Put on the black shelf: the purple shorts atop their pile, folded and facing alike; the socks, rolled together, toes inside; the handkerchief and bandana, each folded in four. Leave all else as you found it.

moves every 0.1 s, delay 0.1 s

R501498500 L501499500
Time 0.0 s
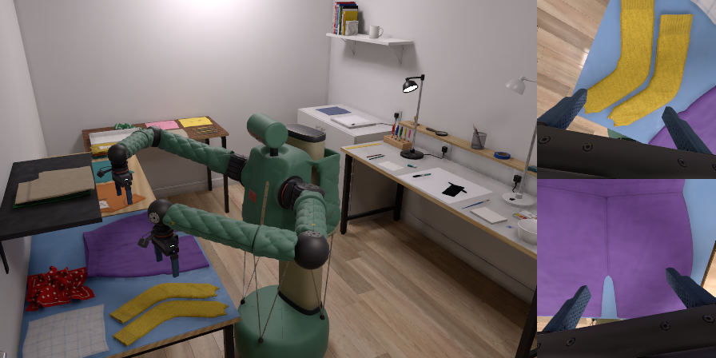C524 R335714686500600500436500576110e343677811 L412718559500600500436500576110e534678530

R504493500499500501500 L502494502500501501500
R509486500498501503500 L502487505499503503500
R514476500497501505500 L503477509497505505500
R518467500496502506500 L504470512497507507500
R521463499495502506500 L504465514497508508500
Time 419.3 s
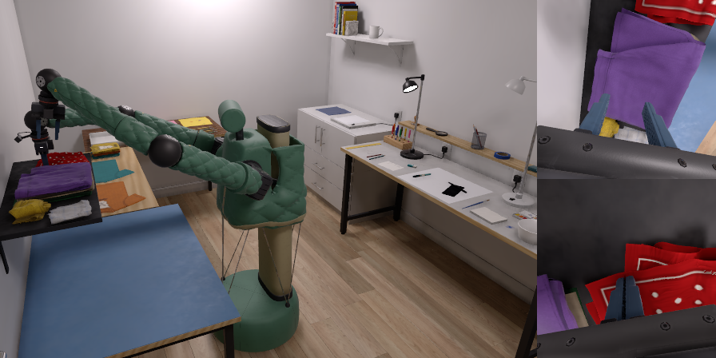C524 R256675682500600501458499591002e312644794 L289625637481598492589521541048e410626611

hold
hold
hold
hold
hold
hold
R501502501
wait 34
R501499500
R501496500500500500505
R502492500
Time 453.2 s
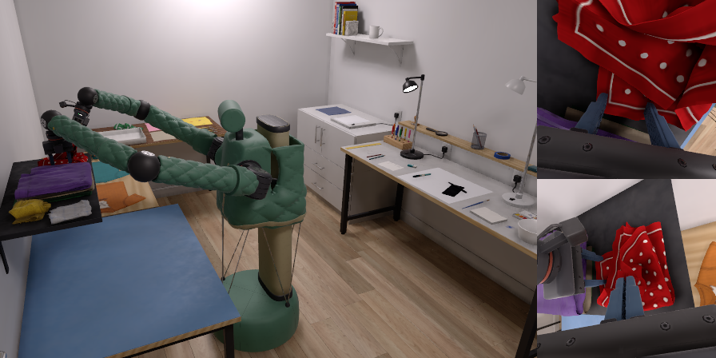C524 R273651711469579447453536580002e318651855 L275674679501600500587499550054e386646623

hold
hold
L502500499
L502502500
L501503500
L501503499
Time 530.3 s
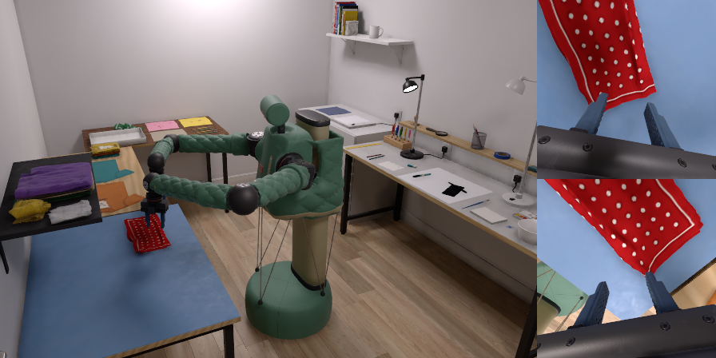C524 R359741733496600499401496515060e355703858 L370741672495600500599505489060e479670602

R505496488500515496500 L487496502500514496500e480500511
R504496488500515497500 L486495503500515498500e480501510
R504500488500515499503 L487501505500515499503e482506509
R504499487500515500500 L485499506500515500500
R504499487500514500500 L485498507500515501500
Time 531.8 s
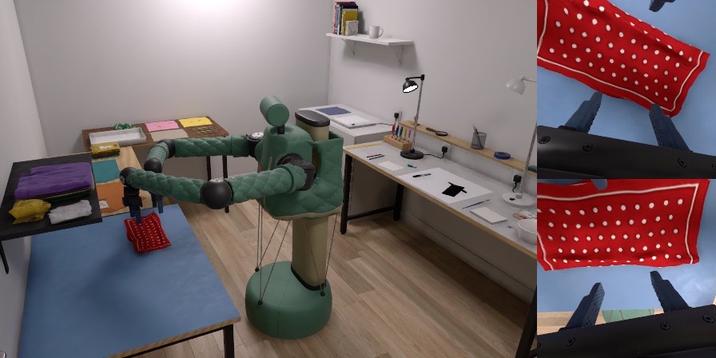C524 R365740710500600500445500583068e352703835 L344740687500600500556500417069e453673619

R504498488500511500500e500501485 L488498515500512500500
R503498492499508500503e500499490 L491498512500508501500
R502498496e500501495 L496498507500504501500
Re500504497
L501497500500500500500
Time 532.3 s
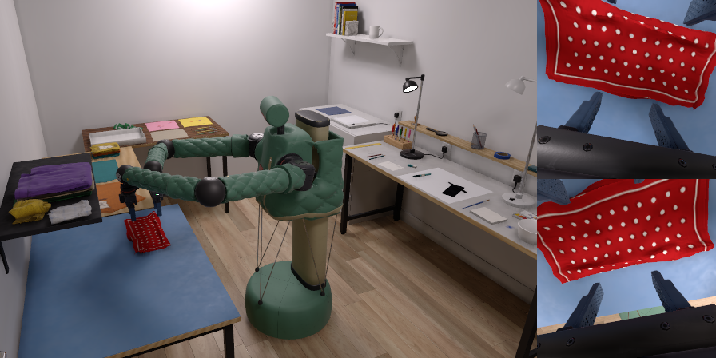C524 R366740705501600500459500591071e352702830 L339740693500600500542500409069e446673625

hold
hold
hold
R500504502 L500505501
R499511503 L499511501
R497518504500499500500 L499518502500499500500
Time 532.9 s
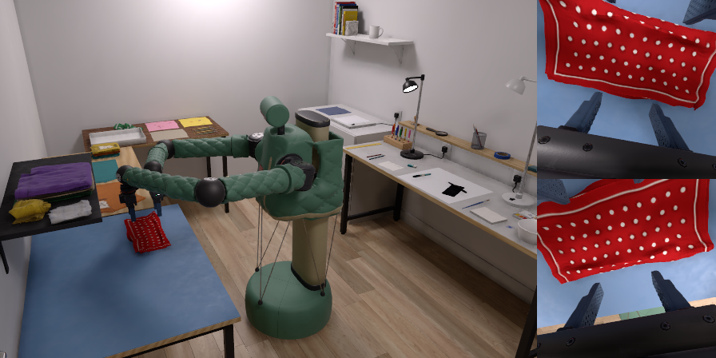C524 R366742706500600500458500591071e352702830 L338742693500600500542500409069e446674626

R497523505500498500500 L499524503500498500500
R499527505 L499527503500498500500e490517506
R499527504500498501500 L499526502500498500500e492516505
R500527502 L500525501e493518504
R501526500 L501526501e493521504
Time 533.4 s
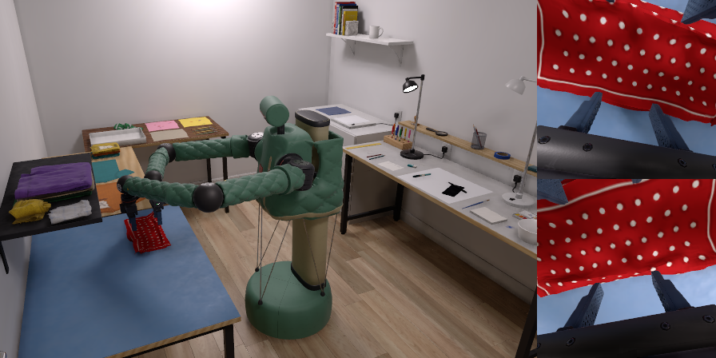C524 R364755708500600500456500590071e353709833 L337755694500600500545500411069e443680626

R501520500 L501519500e494515504
R501514501 L501514500
R501506500500500500497 L501506501
R501501500500500500496 L501501501
R501499500500500500509
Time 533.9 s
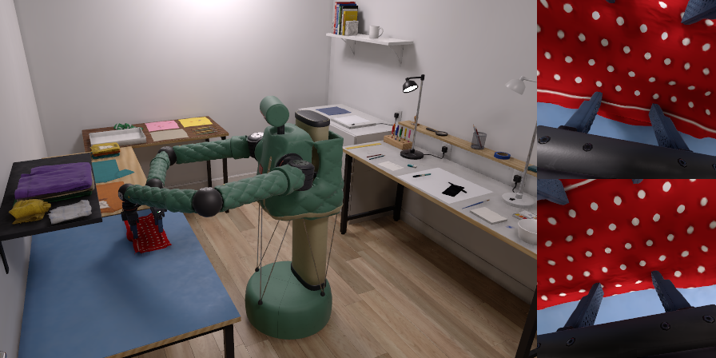C524 R364764708500600500455500590070e353714833 L337764694500600500545500411069e442685627

hold
hold
hold
R501498500
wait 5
R501500500 L501500500
R501502500 L501502500
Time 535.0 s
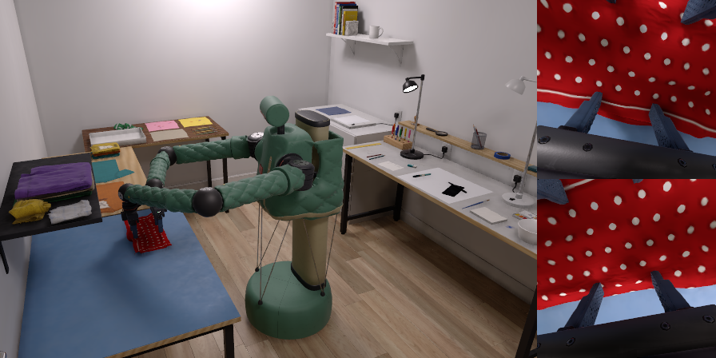C524 R364764708500600500455500590070e353714833 L337764694500600500545500411069e442685627

R501503500 L501503500
R501503500 L501503500
R501504501 L501503501
hold
L501504500
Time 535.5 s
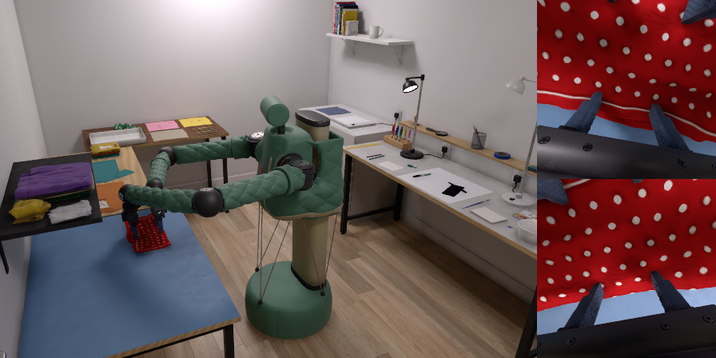C524 R364765708500600500455500590070e353715833 L337765694500600500545500411069e442686627

hold
R501503500
R501503500500500500490 L501503500500500500490
R501503500500500500490 L501503500500500500490
R501503501500500500490 L501503501501500500490
R501503501500500500496 L502503500501500500496
hold
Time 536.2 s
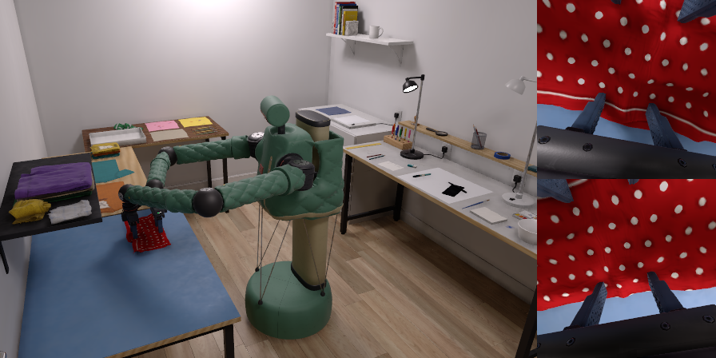C524 R364765708500600500455500590060e353715833 L337765694500600500545500411060e442686627

L501503501
R501503500500500500490 L501503501500500500490
R501503500500500500490 L502503501500500500490
R501503501500500500496 L502503501501500500496
hold
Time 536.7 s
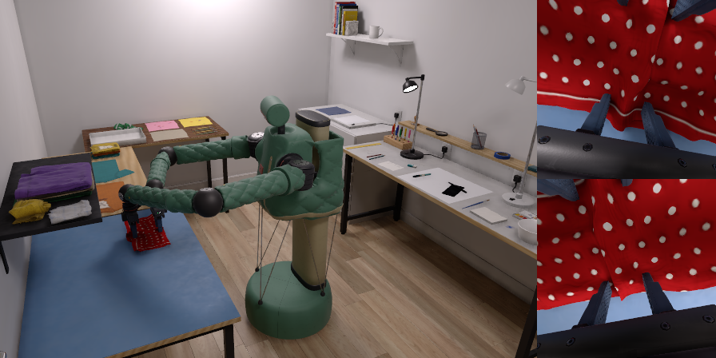C524 R364765708500600500455500590047e353715833 L337765694499600500545500411046e442686627

R501503500500500500497
hold
R501502501500500500490 L502503500500500500490
R501503501500500500490 L502503500500500500490
R501503500500500500497 L501503501501500499496
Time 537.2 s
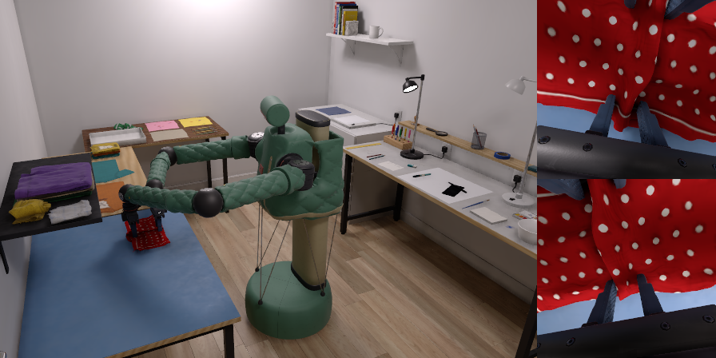C524 R364765708500600500455500589030e353715833 L337765694499600500545500411032e442686627

hold
hold
L502503500500500500500
R501503501500500500490 L502503500500500500490
R501503501500500500490 L502503501500500500490
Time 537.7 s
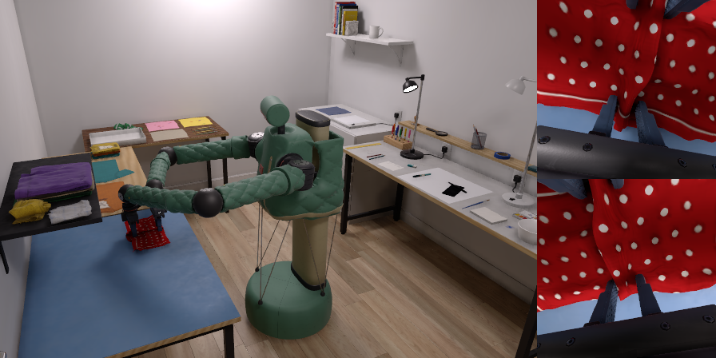C524 R364765708500600500455500589028e353715833 L337765694500600500545500411028e442686627

R501503500500500500496 L501503501500500500495
hold
hold
hold
R502503501500500500492 L502504500501500500493
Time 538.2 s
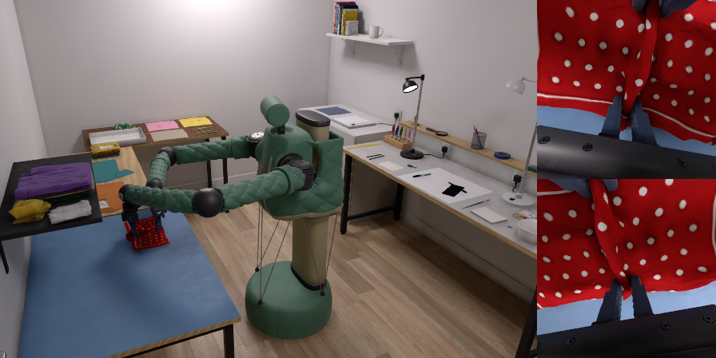C524 R364765708500600500455500589016e353715833 L337765694500600500545500411015e442686627

R502503501500500500492 L502504500501500500493
R501503501500500500494 L502503500500500500494
R501503501500500500494 L501503501500500499494
R501504501500500499495 L501504501500500499494
R501503501
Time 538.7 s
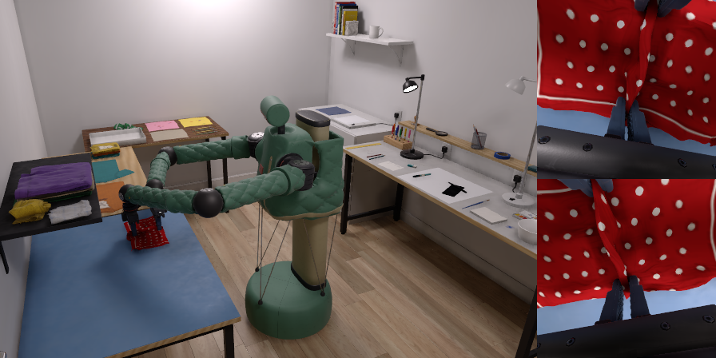C524 R364765708500600500455500589011e353715833 L337765694500600500545500411006e442686627

L502503500
hold
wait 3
R502499501 L502499500
R502493501501500500500 L502493500
R502486501501500500495 L501485500
